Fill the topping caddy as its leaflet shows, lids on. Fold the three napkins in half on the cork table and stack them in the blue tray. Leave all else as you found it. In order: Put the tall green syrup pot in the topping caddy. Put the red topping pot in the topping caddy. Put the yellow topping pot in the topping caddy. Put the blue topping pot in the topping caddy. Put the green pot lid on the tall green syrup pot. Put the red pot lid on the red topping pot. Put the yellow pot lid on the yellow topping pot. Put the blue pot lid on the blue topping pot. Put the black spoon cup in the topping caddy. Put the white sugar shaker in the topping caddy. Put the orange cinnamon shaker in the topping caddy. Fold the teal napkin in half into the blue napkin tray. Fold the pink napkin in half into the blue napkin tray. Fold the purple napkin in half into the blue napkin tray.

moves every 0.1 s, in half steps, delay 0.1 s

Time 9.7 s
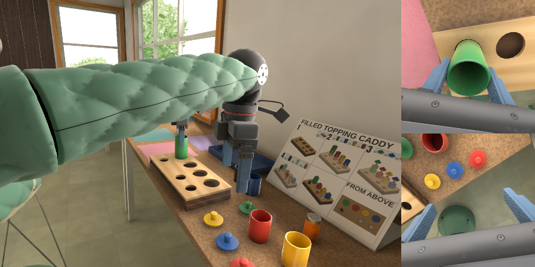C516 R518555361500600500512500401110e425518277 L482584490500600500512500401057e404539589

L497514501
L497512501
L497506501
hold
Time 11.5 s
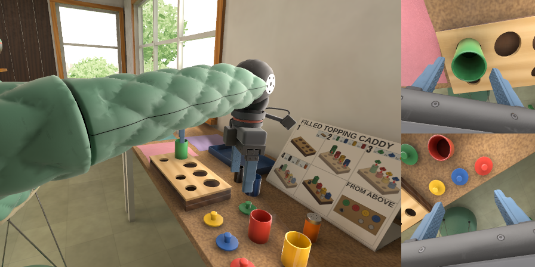C516 R525561366499600500512500401082e431520284 L482575491500600500512500401074e402534589

R530524529 L490472567e467502528
R530524529 L489486587e456510538
R531526527 L488494597e449518541
R530526525 L488498597e449516539
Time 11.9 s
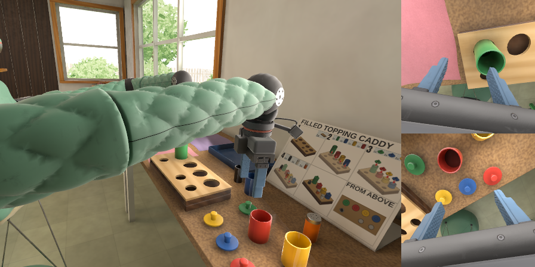C516 R534568373499600500512500401082e437521291 L480570509500600500512500401064e391535598

R527530523 L488496597500500500500
R524532519 L489494600
R520530515 L488496597
R517532511 L488496597e455514526
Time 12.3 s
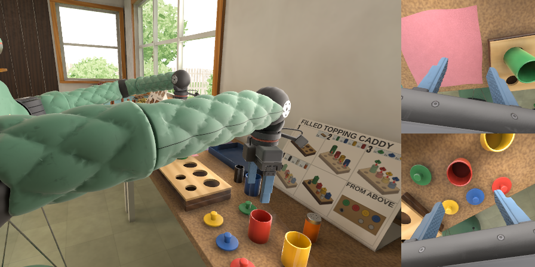C516 R539575377499600500512500401082e442524296 L478570528500600500512500401064e378538606

R515532510 L488496597e457508523
R512530508 L488498593e460512520
R510534507 L490500594e464514517
R509528505 L490502594e465512516
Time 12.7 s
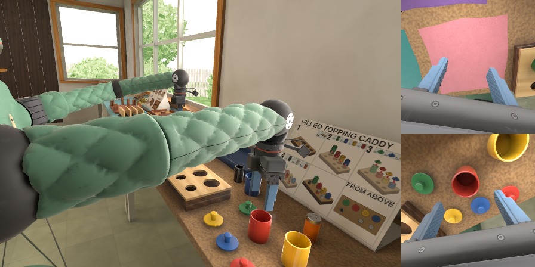C516 R543584380500600500512500401082e445528299 L475570553500600500512500401064e365540612

R506516501 L488502593e469510513
R501506498 L488506593
R498500499 L489508587
L490510585
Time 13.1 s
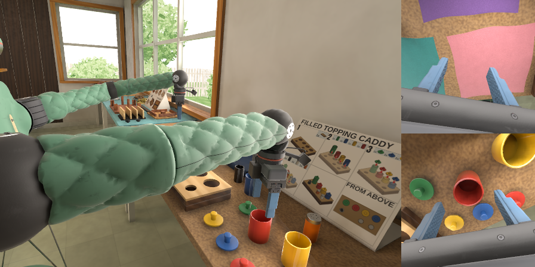C516 R544586381500600500512500401082e445529300 L473572574500600500512500401064e355543616

L491510583
L491512583e481504506
L492514581
L490514585
